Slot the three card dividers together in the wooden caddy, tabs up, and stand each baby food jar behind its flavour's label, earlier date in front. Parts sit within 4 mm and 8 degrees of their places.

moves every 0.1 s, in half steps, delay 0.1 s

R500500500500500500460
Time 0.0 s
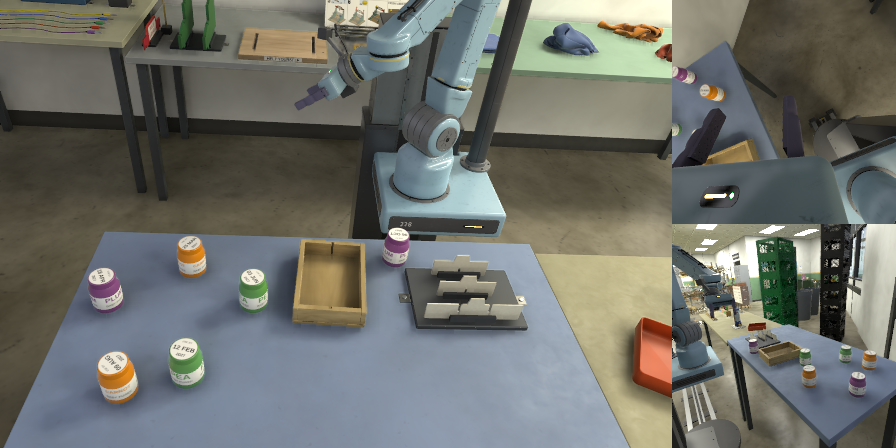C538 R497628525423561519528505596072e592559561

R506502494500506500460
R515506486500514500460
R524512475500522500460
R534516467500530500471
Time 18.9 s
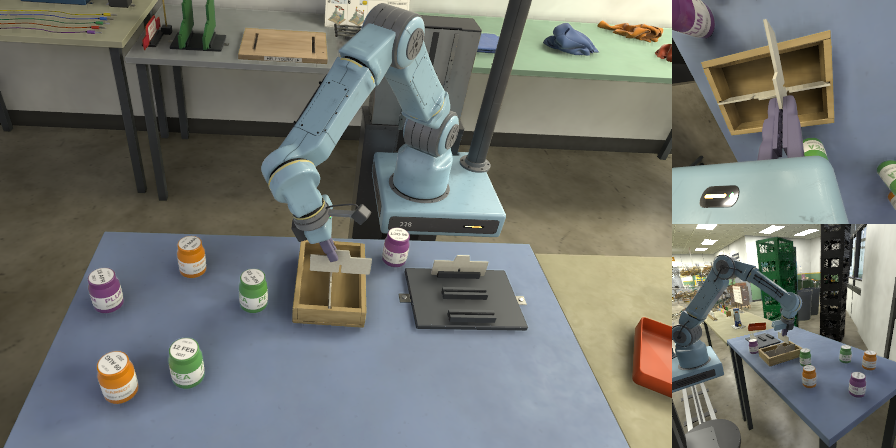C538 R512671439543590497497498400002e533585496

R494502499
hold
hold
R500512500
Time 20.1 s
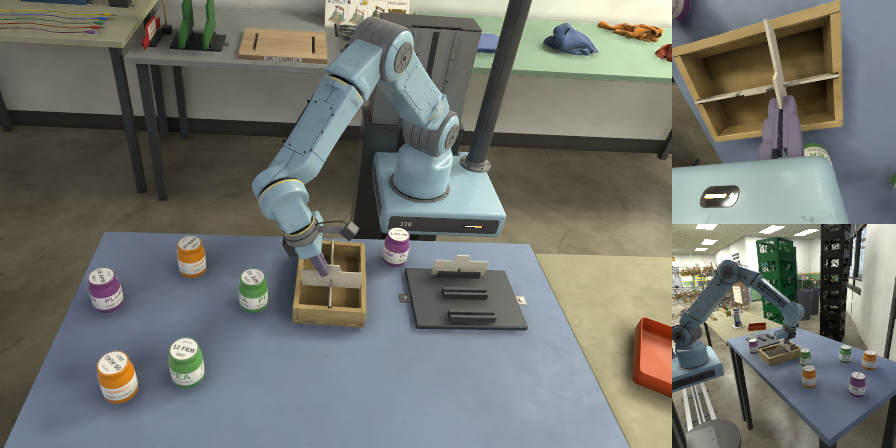C538 R510681439544590496497497400002e530590493

hold
R500504500501500503500
R501506498
R501508498
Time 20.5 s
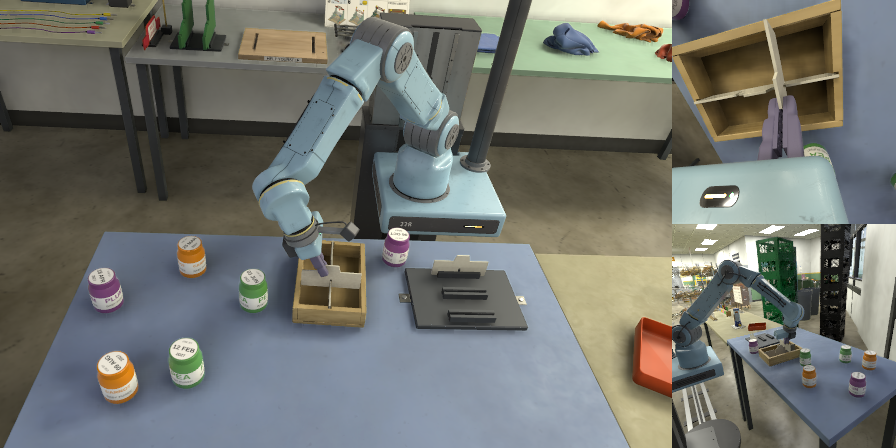C538 R510681439543590497497498400002e530590492

R500512500
R500514500
R501514498
R501514498
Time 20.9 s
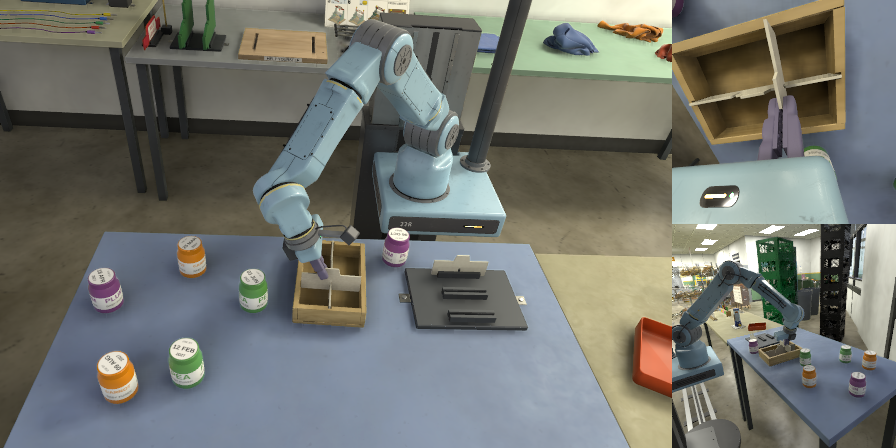C538 R510684439543590497497498400002e530591492

R500514500
R500514500
R500512500
R501512498
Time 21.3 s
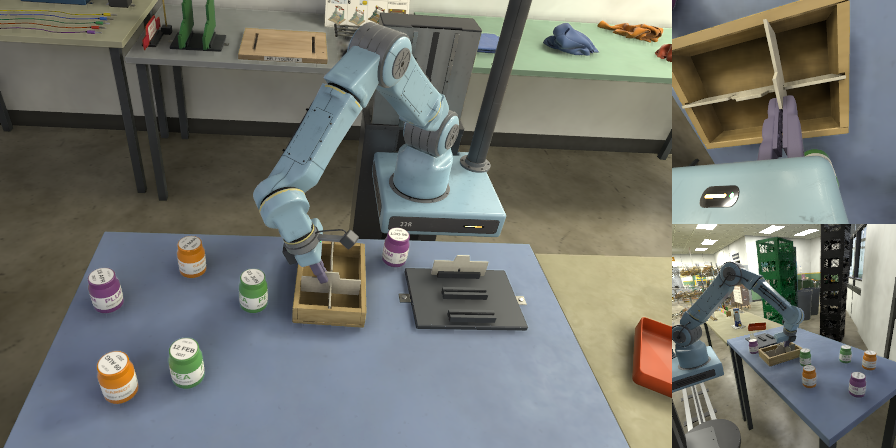C538 R510686439543590496497497400002e529592491

R500514500
R500514500
R500510500
hold
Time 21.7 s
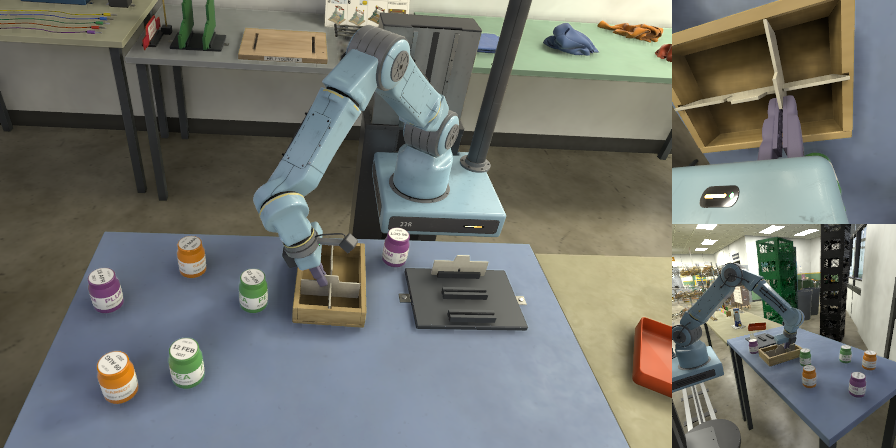C538 R510688439543590496497497400002e529593490

hold
R500500500
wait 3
R500500500500500500510
hold
hold
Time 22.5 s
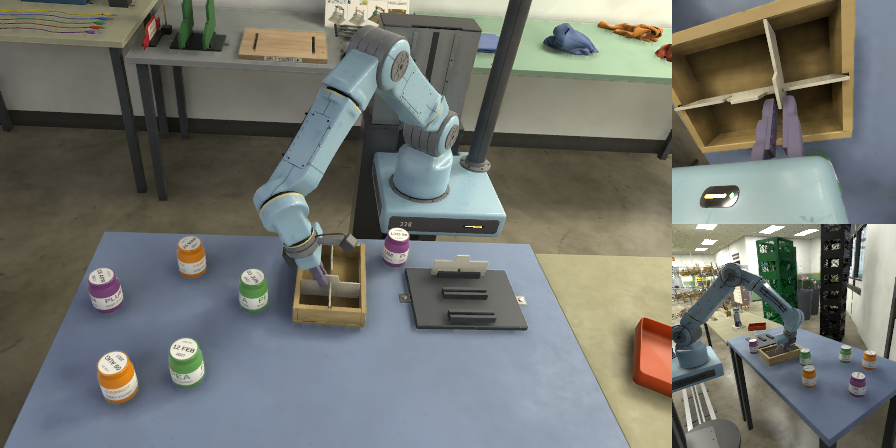C538 R510688439543590496497497400016e529592490

hold
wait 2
R501482498
R504462498
R522448502
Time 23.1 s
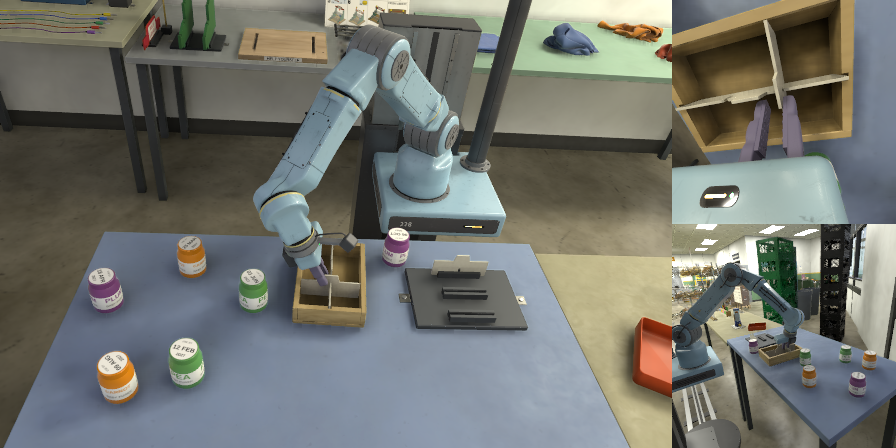C538 R510685439543590496497497400016e530591492

R543446510
R570462519502498501500
R587484527
R596492527500496500500
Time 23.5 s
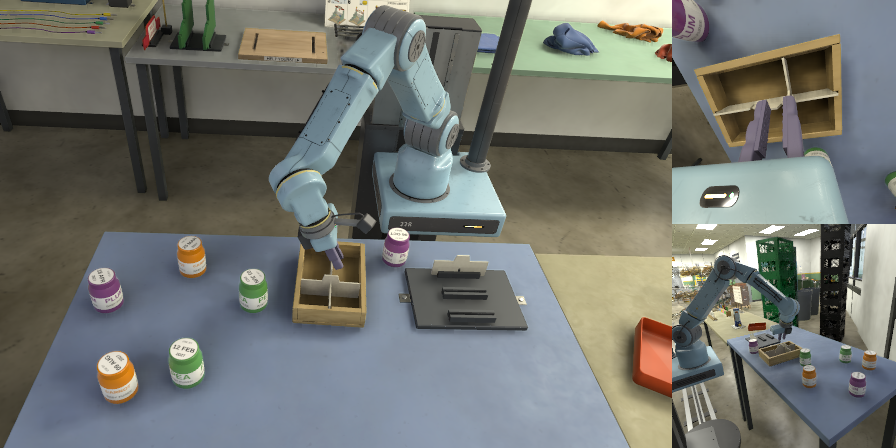C538 R522676442542591497498498400016e540581497

R595492529
R596494530500498500500
R597498529502498501500
R596498527502496501500
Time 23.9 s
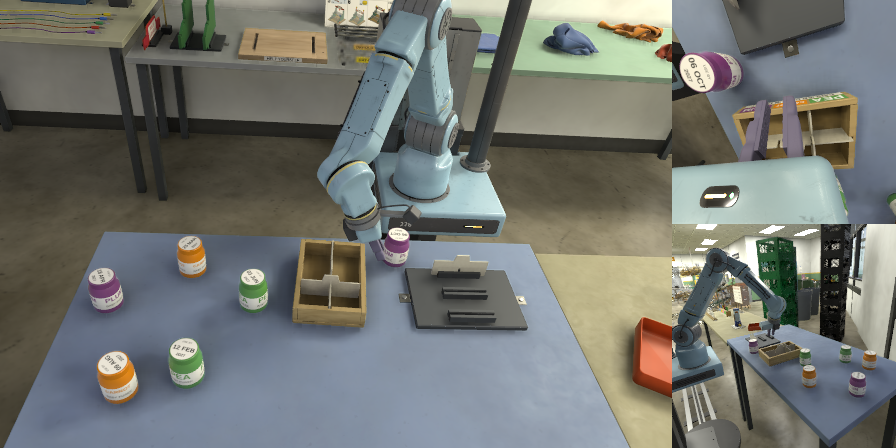C538 R543675448542591498500498400016e551574502

R594500526500496500500
R596504527
R594510526500498500500
R586512524500496500500
